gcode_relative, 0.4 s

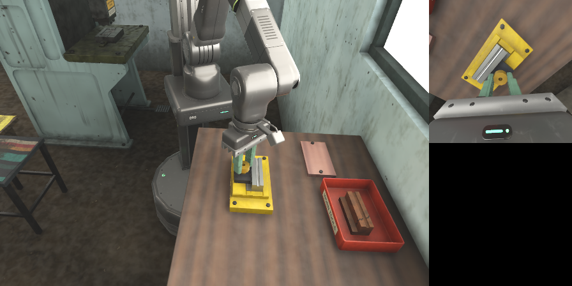R 589 -41 71, 0 0 -100, 38 -93 0, 29. Camera 1046 -267 568, -73 24 -65, 31 95 0

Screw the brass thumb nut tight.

G91 G1 X0.7 Y-0.5 Z0.0 A0.0 B0.0 C-1.1 S39.6
